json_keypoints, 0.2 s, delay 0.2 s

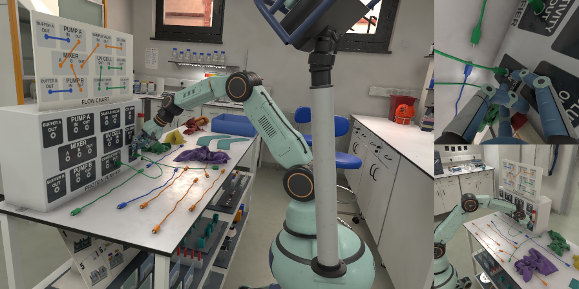R 672 -133 95, 58 11 -80, 81 -5 58, 26, tips 0 27 102, 17 9 148, -16 3 146. Base. Camera 10 928 455, 27 -93 -25, -95 -29 8
{"arm": {"points": [602.3, -146.8, 191.7, 653.8, -132.2, 81.8, 691.0, -134.6, 108.5], "thumb": [0.0, 27.0, 102.3], "index": [16.8, 8.9, 147.8], "middle": [-16.5, 2.8, 146.5]}, "base": [0.0, 0.0, 0.000]}

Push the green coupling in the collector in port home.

{"arm": {"points": [583.6, -126.5, 200.4, 648.8, -129.3, 97.1, 680.9, -141.9, 128.1], "thumb": [0.0, -8.2, 138.6], "index": [21.5, 12.4, 146.9], "middle": [-28.3, 15.9, 146.4]}, "base": [-0.1, 0.0, 0.000]}
